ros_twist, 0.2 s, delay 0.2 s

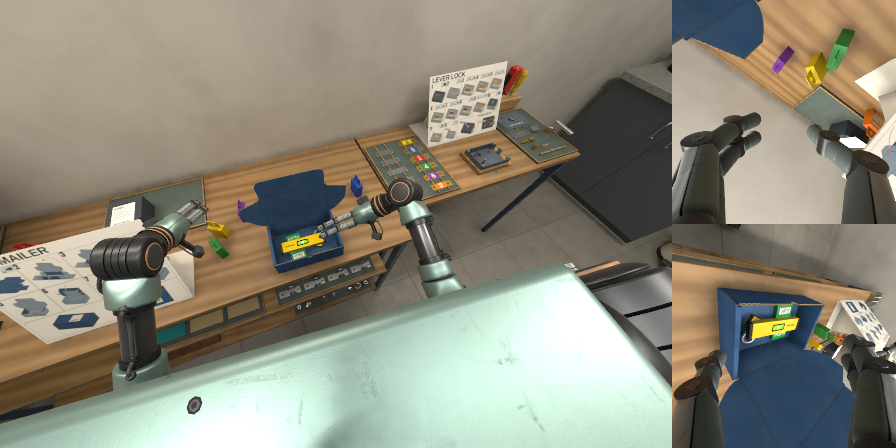R 451 -113 167, 16 70 -70, -33 70 63, 126, tips 0 -74 146, 12 73 147, -12 73 147. L 522 271 272, 76 -1 -65, -36 82 -44, 50, tips 0 34 145, 12 -33 146, -12 -33 147. Base. Camera 118 -17 770, 50 -13 -86, -26 -97 0

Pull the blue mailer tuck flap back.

right_twist: {linear: {x: 0.044, y: -0.021, z: 0.045}, angular: {x: 0.13, y: 0.48, z: -0.37}}
right_gripper: {position: 0.114}
right_thumb: {thumb_x: 0.000, thumb_y: 0.024, thumb_z: 0.007}
right_index: {index_x: 0.000, index_y: -0.022, index_z: 0.006}
right_middle: {middle_x: 0.000, middle_y: -0.022, middle_z: 0.006}
left_twist: {linear: {x: 0.018, y: -0.044, z: 0.009}, angular: {x: -0.46, y: 0.27, z: 0.15}}
left_gripper: {position: 0.051}
left_thumb: {thumb_x: 0.000, thumb_y: 0.000, thumb_z: 0.000}
left_index: {index_x: 0.000, index_y: 0.000, index_z: 0.000}
left_middle: {middle_x: 0.000, middle_y: 0.000, middle_z: 0.000}
cmd_vel: {linear: {x: 0.000, y: 0.000}, angular: {z: 0.00}}
